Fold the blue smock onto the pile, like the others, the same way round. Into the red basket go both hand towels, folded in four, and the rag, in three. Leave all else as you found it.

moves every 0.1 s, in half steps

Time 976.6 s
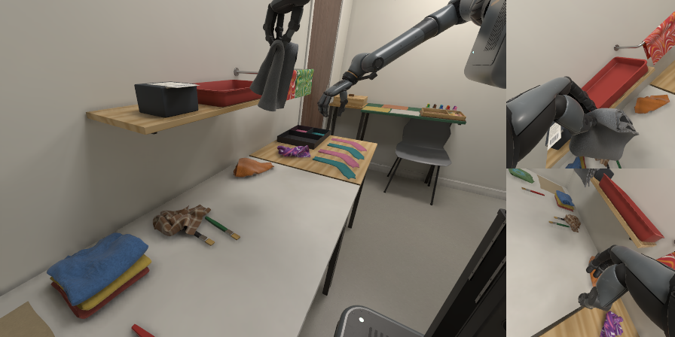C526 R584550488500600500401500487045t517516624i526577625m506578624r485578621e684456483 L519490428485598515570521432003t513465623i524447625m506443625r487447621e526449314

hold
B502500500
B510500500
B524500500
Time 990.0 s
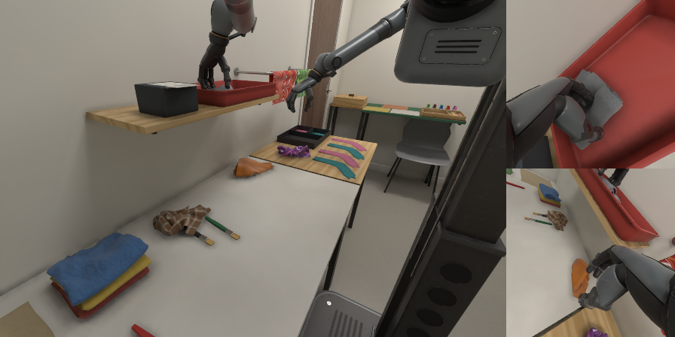C526 R553550507500600500401500487045t517516624i526577625m506578624r485578621e653455502 L470523461523596485579473446054t517488623i527416625m506418625r484419621e496462365

Li500503500
hold
Li500502500
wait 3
Li500502501
L500498500
L501492498501500503500
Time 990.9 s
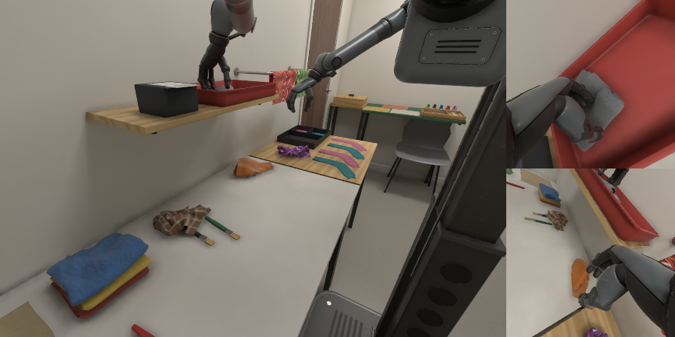C526 R553550507500600500401500487045t517516624i526577625m506578624r485578621e653455502 L470523461523596484579473446052t517488623i527419625m506419625r484419621e496462365

L501484498504500504500i500501500
L501476498505500507500i500500499
L504466497506500510500
L504454496507500512500
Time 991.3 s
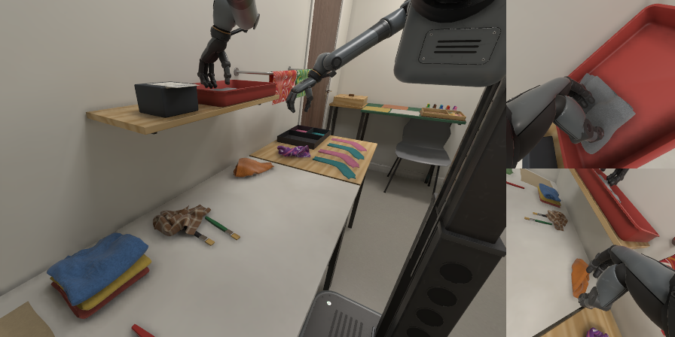C526 R553550507500600500401500487045t517516624i526577625m506578624r485578621e653455502 L470518461517598488581479445052t517488623i527420625m506419625r484419621e495460362

L510448494511500514500i500499500e495470473
L511444492512500517500
L511444492512500517500
L511448492512500517500
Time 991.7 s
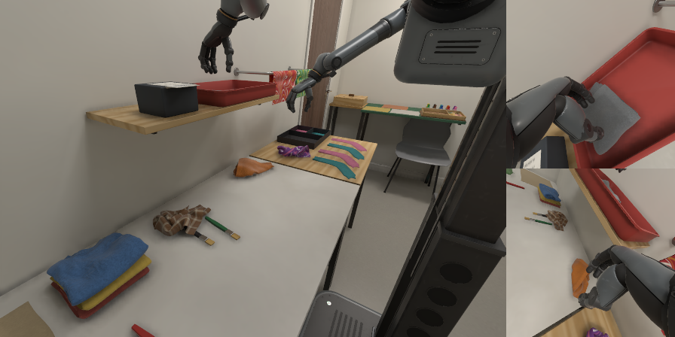C526 R553550507500600500401500487045t517516624i526577625m506578624r485578621e653456502 L472506460505600496583493444052t517488623i527420625m506419625r484419621e494455356

L507464495507500512500
hold
L500498500500500500500
hold
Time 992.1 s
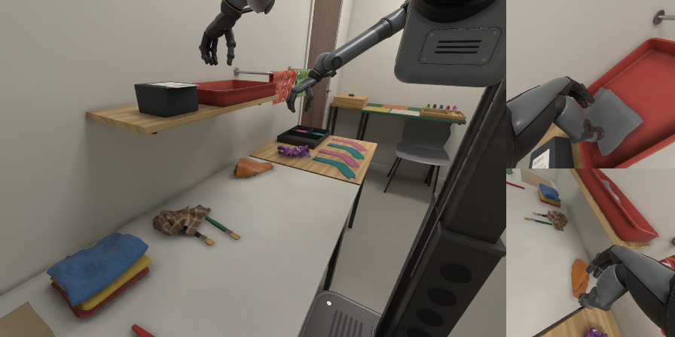C526 R553550507500600500401500487045t517516624i526577625m506578624r485578621e653455502 L473502459500600500583500444052t517488623i527420625m506419625r484419621e494453353

hold
hold
L495502506500498500500t500497500i500503500m500503500r500503500
L487504513500496500500t500493500i500504500m500502500
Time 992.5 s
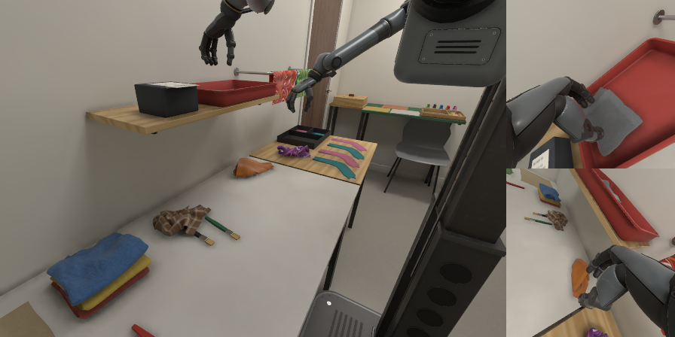C526 R553550507500600500401500487045t517516624i526577625m506578624r485578621e653455502 L472502460500600500583500444051t517487623i527420625m506419625r484419621e494453354

L479508521499492497500t500498500i500502500m500502500
L474510525499490497500t500493499i500504499m500503499
L472514529499488497500t500501500i500499500m500501500
L473516527499488497500i500499500
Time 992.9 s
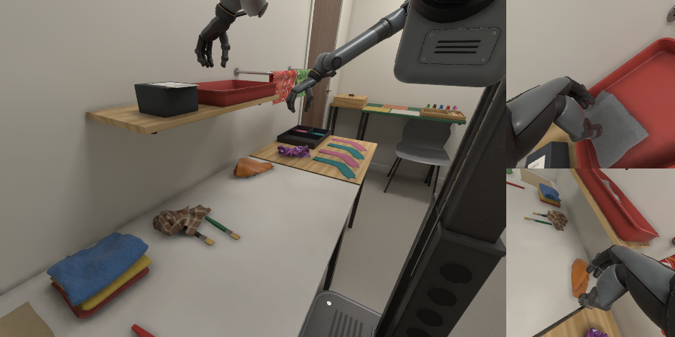C526 R553550507500600500401500487045t517516624i526577625m506578624r485578621e653455502 L467504465502600499587498450042t517481623i526424624m506423624r485421621e495455361

L474518525499488497500
L475520523498486499500
L476524522498486499500
L477526520499486497500
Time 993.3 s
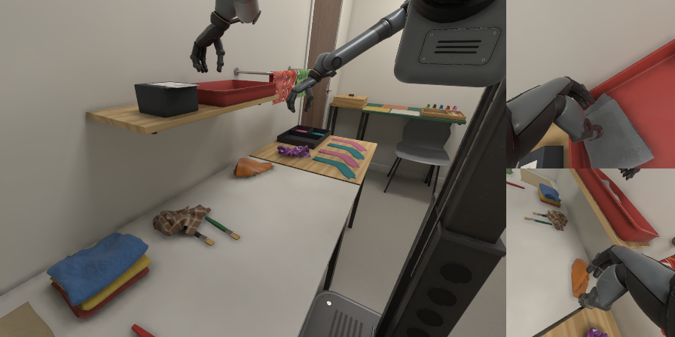C526 R553550507500600500401500487045t517516624i526577625m506578624r485578621e653455502 L462508470504600498591495459045t517484624i526422625m506422625r485421621e498458370

L479530516499486497500e515510534
L480532514501488498500
L483534512500492500500
L486536506
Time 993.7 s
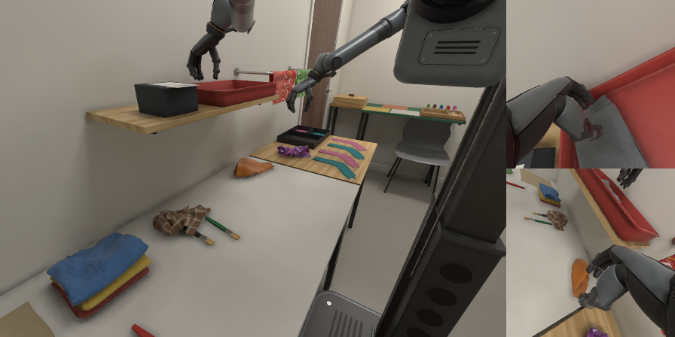C526 R553550507500600500401500487045t517516624i526577625m506578624r485578621e653456502 L457515474506600498594493467045t517484624i526422625m506422625r485421621e501461377

L491530505
L494522504
hold
L500504500
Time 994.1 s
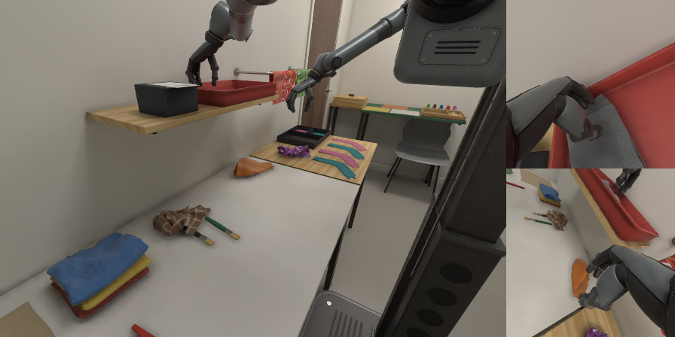C526 R553550507500600500401500487045t517516624i526577625m506578624r485578621e653456502 L456520474506600498594493467045t517484624i526422625m506422625r485421621e502464379

hold
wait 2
L500502500
L498504499
L498508499
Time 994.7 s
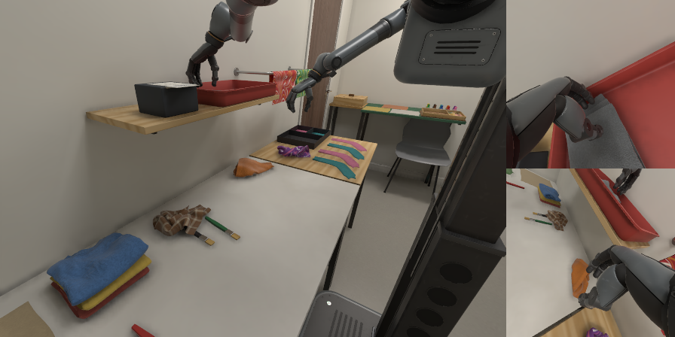C526 R553550507500600500401500487045t517516624i526577625m506578624r485578621e653456502 L456521475506600498594494467045t517484624i526422625m506422625r485421621e502464379

L497508501
L499510502
L499510502
L497510501
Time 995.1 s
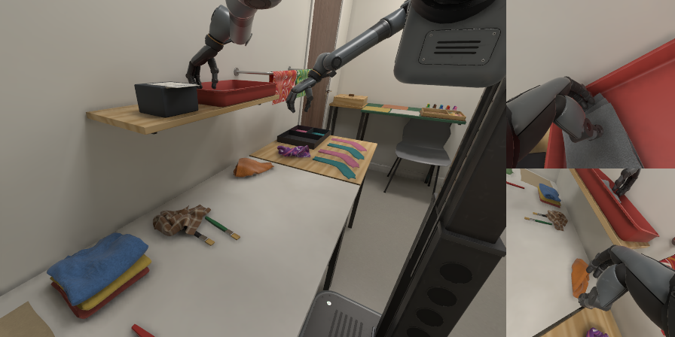C526 R553550507500600500401500487045t517516624i526577625m506578624r485578621e653456502 L455523475506600498594493467045t517484624i526422625m506422625r485421621e502466380

L497510501
L498508499
L500506500
hold
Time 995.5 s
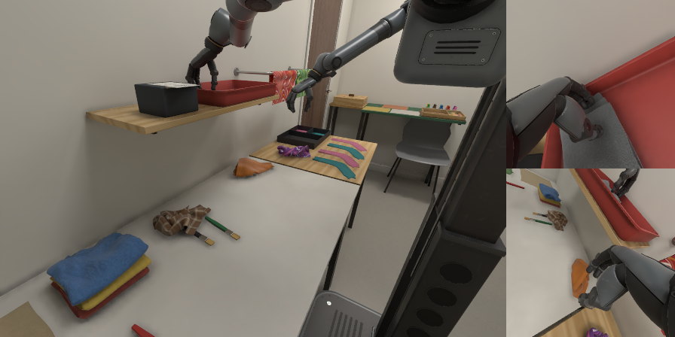C526 R553550507500600500401500487045t517516624i526577625m506578624r485578621e653456502 L455525475506600498594494467045t517484624i526422625m506422625r485421621e502467380

hold
hold
L498502499
L498504499502500501500
L500504500
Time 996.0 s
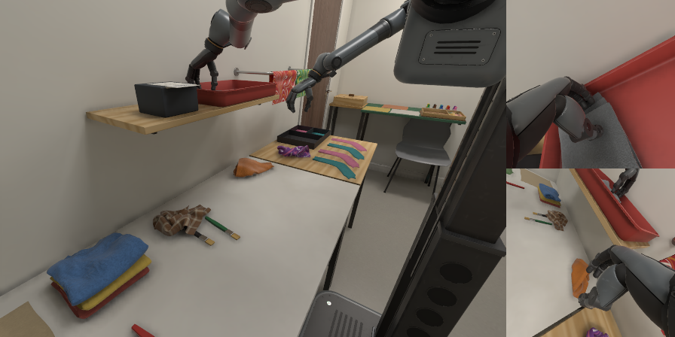C526 R553550507500600500401500487045t517516624i526577625m506578624r485578621e653456502 L455526475506600498594494467046t517484624i526422625m506422625r485421621e502467380

L500502500
hold
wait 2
L500504500500500504500
L501506498501500507500
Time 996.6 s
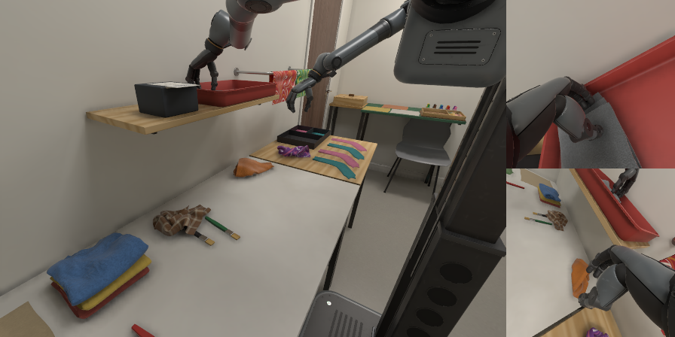C526 R553550507500600500401500487045t517516624i526577625m506578624r485578621e653456502 L455526475504600498594495467046t517484624i526422625m506422625r485421621e502467380

L501506498
hold
L500500500t499500500
hold
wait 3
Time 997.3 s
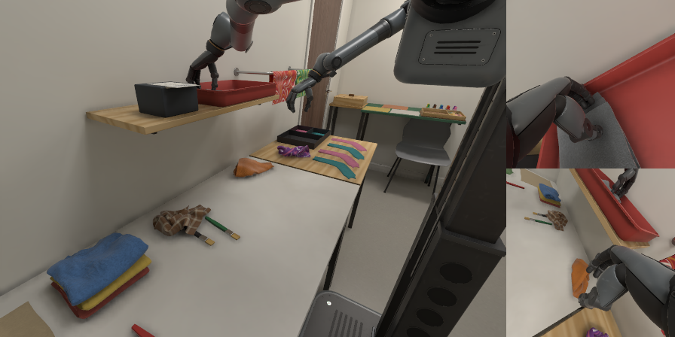C526 R553550507500600500401500487045t517516624i526577625m506578624r485578621e653456502 L455527475503600499594497467046t517484624i526422625m506422625r485421621e502468380

L498500499
hold
L498502499
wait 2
L501500498t500497500i500502500m500503500r500503500
L504500497t500495500i500505500m500505500r500505500
L504500497m500505500r500505500
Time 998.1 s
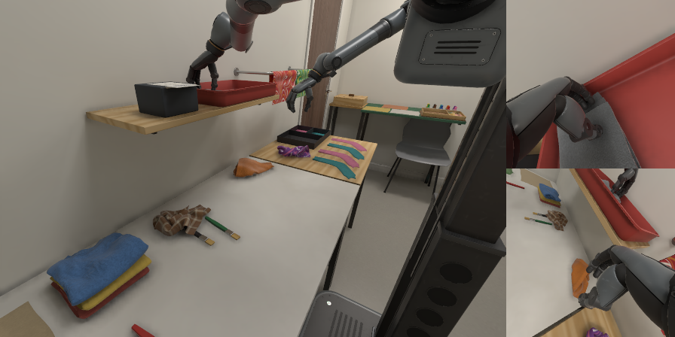C526 R553550507500600500401500487045t517516624i526577625m506578624r485578621e653456502 L455527475503600499594497467042t517483624i526424625m506424625r485424621e502468379

L505500498t500496500i500505500m500505500r500506500
L505500498t500496500i500504500m500505500r501506500
L505502498t500496500i500504500m500505500r501506500
L505502498t500496500i500504500m500505500r501506500
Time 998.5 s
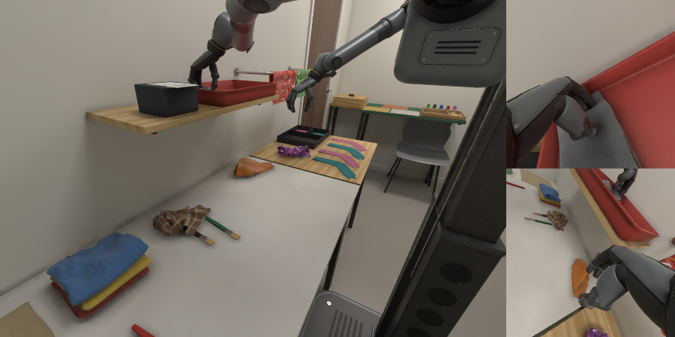C526 R553550507500600500401500487045t517516624i526577625m506578624r485578621e653456502 L456527475503600499594497467032t517478624i526430625m506431625r485431621e501468378

L505500498t500496500i500504500m500506500r501506500
Lt500495500i500504500m500506500r501506500
L503500499t500495500i500505500m500506500r501506499
Lt500495500i500505500m500506500r501506499
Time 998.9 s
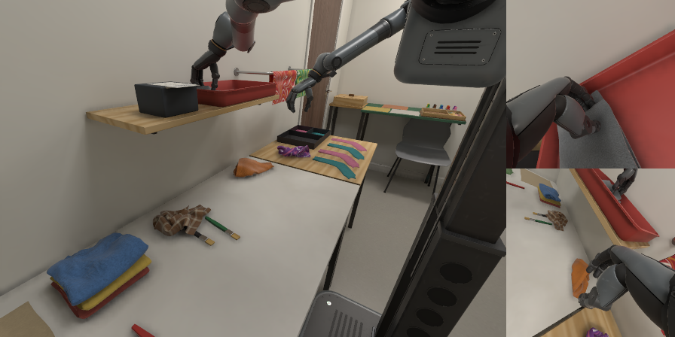C526 R553550507500600500401500487045t517516624i526577625m506578624r485578621e653456502 L457527474503600499594497467022t517474624i525434625m506437625r486438621e501467378

Lt500495500i500505500m500506500r501506500
Lt500494500i500505500m500506500
Lt500494500i500505500m500506500r500505500
Lt500493499i500505500m500506499r501506500
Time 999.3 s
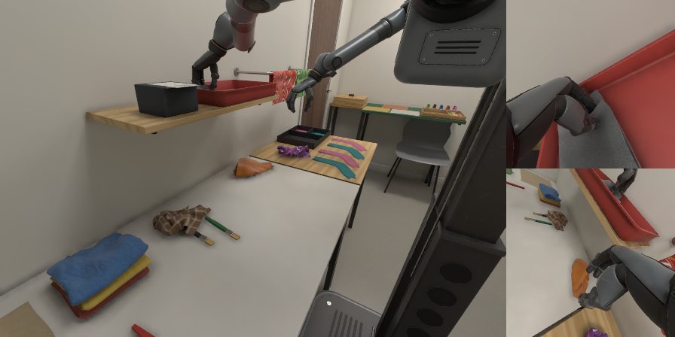C526 R553550507500600500401500487045t517516624i526577625m506578624r485578621e653456502 L457527474503600499594497467012t517470624i525440625m506443626r487444621e501467378

Lt500492499i499505500m500507499r501506500
Lt500492499i499506500m500507499r501506500
Lt501497500i499506500m500507499
Lt501498499i499508499m500503498
